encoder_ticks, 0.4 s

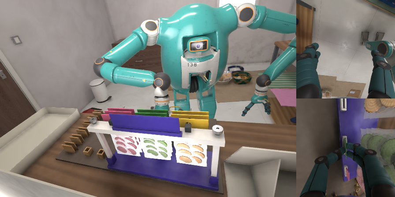R joints 60 63 -64 117 49 -81 85, 468 -244 829, 36 -12 -93, 89 -24 38, 0, tips 0 -8 145, 12 8 146, -12 7 146. L joints 26 75 -92 116 -161 42 -7, 117 364 589, 0 0 -100, -1 -100 0, 126, tips 0 75 145, 12 -74 147, -12 -74 147. Torso joints 474. Base. Camera 909 -218 1298, -85 -10 -52, -1 98 -18
2733,2760,1325,3377,2602,1124,3012,0,0,-8,145,12,8,146,-12,7,146,2340,2902,1005,3366,215,2524,1972,126,0,75,145,12,-74,147,-12,-74,147,474,0,0,2048

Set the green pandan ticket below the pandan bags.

2723,2758,1318,3390,2551,1122,3039,0,0,-2,143,12,4,145,-12,2,144,2340,2902,1005,3366,215,2524,1972,126,0,75,145,12,-74,147,-12,-74,147,474,0,0,2048
